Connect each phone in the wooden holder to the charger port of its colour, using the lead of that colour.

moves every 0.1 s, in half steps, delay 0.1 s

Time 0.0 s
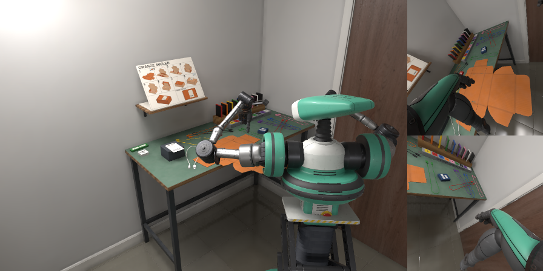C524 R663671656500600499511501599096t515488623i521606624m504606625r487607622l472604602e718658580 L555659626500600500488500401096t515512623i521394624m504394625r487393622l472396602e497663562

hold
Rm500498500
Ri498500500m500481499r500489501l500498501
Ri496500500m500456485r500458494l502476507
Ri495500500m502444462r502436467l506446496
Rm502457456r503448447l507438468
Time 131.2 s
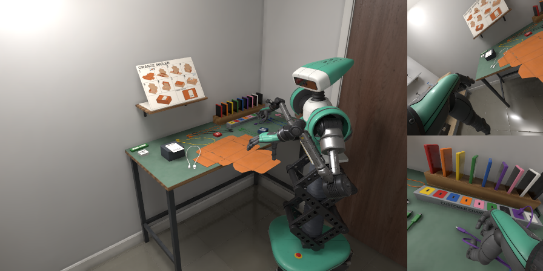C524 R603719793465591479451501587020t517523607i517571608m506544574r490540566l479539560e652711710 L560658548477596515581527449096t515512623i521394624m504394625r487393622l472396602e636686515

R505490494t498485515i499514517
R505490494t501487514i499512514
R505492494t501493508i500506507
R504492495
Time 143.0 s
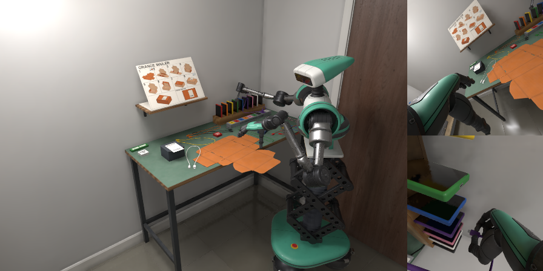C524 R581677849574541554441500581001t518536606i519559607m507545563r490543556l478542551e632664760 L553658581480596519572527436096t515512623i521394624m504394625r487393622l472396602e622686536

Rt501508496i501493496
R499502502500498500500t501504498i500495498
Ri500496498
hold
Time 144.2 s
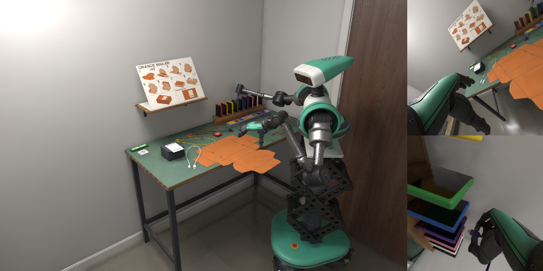C524 R580678850573541555440500580002t518535606i519559607m507545563r490543556l478542551e631664760 L553658581480596519572527436096t515512623i521394624m504394625r487393622l472396602e622686536

hold
hold
hold
hold
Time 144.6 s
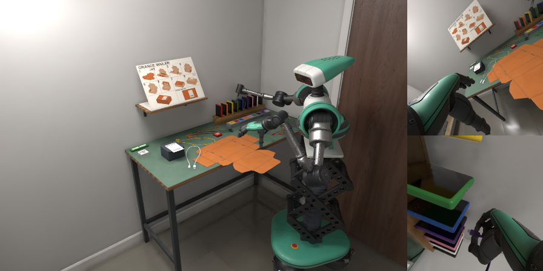C524 R580678850573541555440500580002t518535606i519559607m507545563r490543556l478542551e631664760 L553658581480596519572527436096t515512623i521394624m504394625r487393622l472396602e622686536

hold
hold
hold
hold
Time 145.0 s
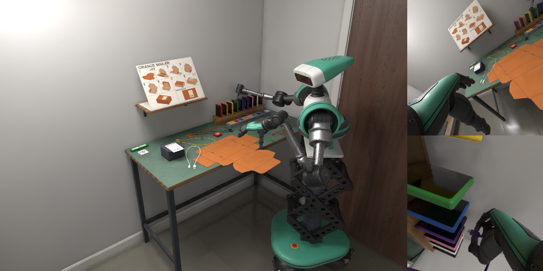C524 R580678850573541555440500580002t518535606i519559607m507545563r490543556l478542551e631664760 L553658581480596519572527436096t515512623i521394624m504394625r487393622l472396602e622686536

hold
R503508500500498497500
R503514500501496496500
R502516501501496496500
R500512500
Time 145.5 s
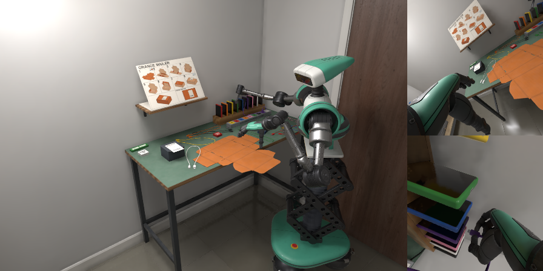C524 R581680850573539556439501579002t518535606i519559607m507545563r490543556l478542551e632666760 L553658581480596519572527436096t515512623i521394624m504394625r487393622l472396602e622686536

R500510500
R500508500
R500506500
R500504500
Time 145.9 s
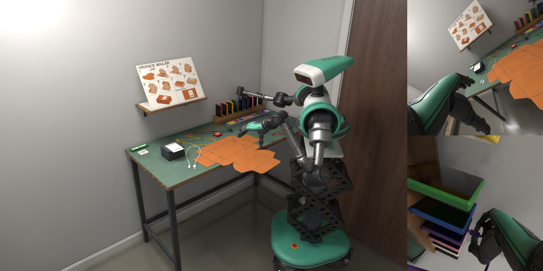C524 R581682850573539557438501579002t518535606i519559607m507545563r490543556l478542551e632666760 L553658581480596519572527436096t515512623i521394624m504394625r487393622l472396602e622686536

R502504501
Rt501505498i501494497
R500502500t501507497i501493496
R498502499t501508497i501492496
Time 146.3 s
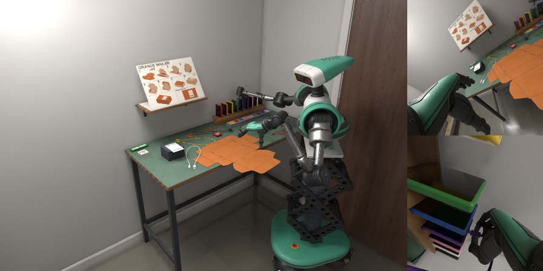C524 R581683850573539557438501578001t518536606i518560607m507545563r490543556l478542551e632666760 L553658581480596519572527436096t515512623i521394624m504394625r487393622l472396602e622686536

R500502500t501509496i501491495
R503500502t502510495i502490495
R503500502
R502500501
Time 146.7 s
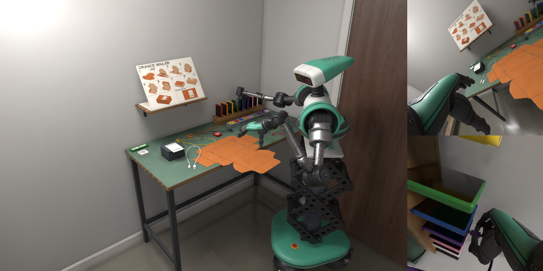C524 R581683850573539557438501578001t518536606i518559607m507545563r490543556l478542551e632666760 L553658581480596519572527436096t515512623i521394624m504394625r487393622l472396602e622686536

hold
hold
hold
hold
hold
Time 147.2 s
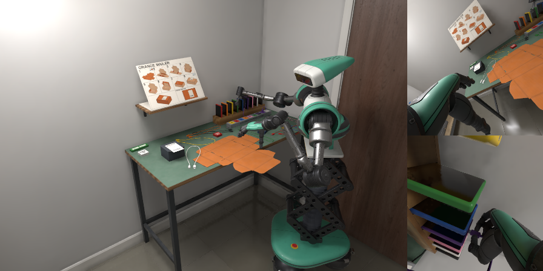C524 R581683850573539557438501579001t518535606i518559607m507545563r490543556l478542551e632666760 L553658581480596519572527436096t515512623i521394624m504394625r487393622l472396602e622686536

hold
R503502502502500501500t501514492i503487492
R503502502503500502500t501515491i503486491
R503504502505500504500t501515491i502485491
R503506502505500504500t502515492
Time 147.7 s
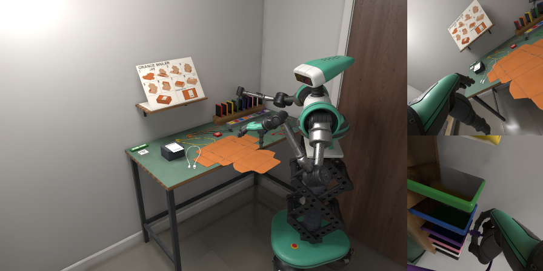C524 R581683850572539557438499579001t518536605i520560607m507545563r490543556l478542551e633667760 L553658581480596519572527436096t515512623i521394624m504394625r487393622l472396602e622686536

R503506502505500504500
R502508501503500502500
hold
hold
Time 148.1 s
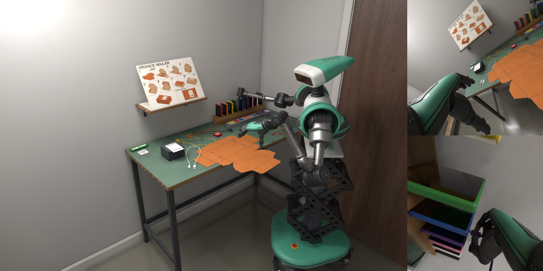C524 R581683850571539558438495578001t517536606i518559607m507545563r490543556l478542551e634668760 L553658581480596519572527436096t515512623i521394624m504394625r487393622l472396602e622686536

hold
R500496503495500496500t503515492i503486492
R499486502490500493500t502513493i502487493
R499478502492500494500t501511495i502490495
